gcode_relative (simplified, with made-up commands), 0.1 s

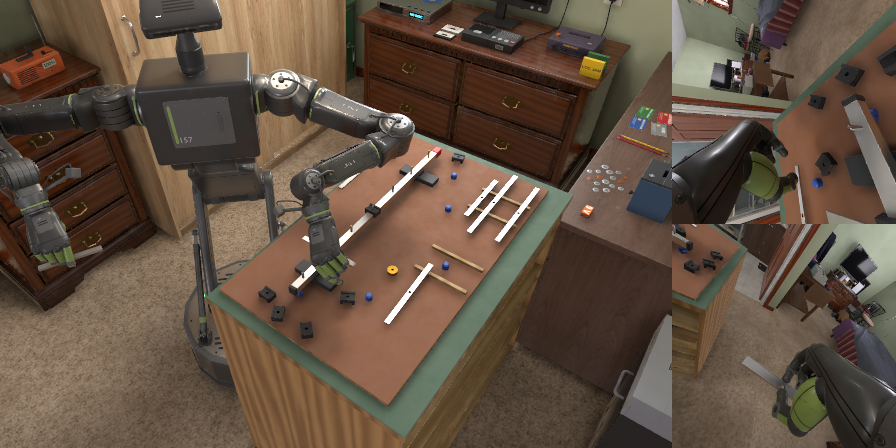R 403 -312 1011, 0 0 -100, 91 42 0, 3, tips 18 33 107, 18 58 108, 6 45 63, -10 43 55, -22 42 51. L 497 312 974, 16 52 -84, -95 32 1, 15, tips 15 -26 124, 15 -68 125, 6 -43 74, -10 -40 66, -21 -40 60. Base. Camera 1304 229 1926, -71 7 -70, 12 99 -3

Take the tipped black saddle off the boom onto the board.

T1 G91 G1 X-0.3 Y0.3 Z0.2 A0.0 B0.0 C0.0 S0.1
T2 G91 G1 X0.2 Y-4.5 Z0.7 A-4.3 B2.0 C-2.7 S11.7
